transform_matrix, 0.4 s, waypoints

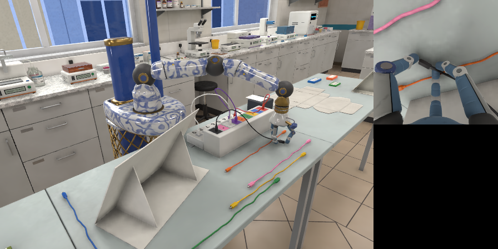R 568 380 17, -1 -1 -100, -78 -62 1, 26, tips 0 -47 146, 7 4 147, -8 4 147. Base. Camera 1070 -587 593, -70 58 -42, 65 76 -4
matrix: 0.620 -0.784 -0.009 0.568 -0.784 -0.620 -0.010 0.380 0.002 0.013 -1.000 0.017; gripper: 0.026; thumb: 0.000 -0.047 0.146; index: 0.007 0.004 0.147; middle: -0.008 0.004 0.147
base: 0.000 0.000 0.000

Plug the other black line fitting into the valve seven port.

matrix: 0.620 -0.784 0.022 0.568 -0.784 -0.620 0.018 0.380 -0.001 -0.028 -1.000 0.017; gripper: 0.025; middle: -0.007 0.004 0.147
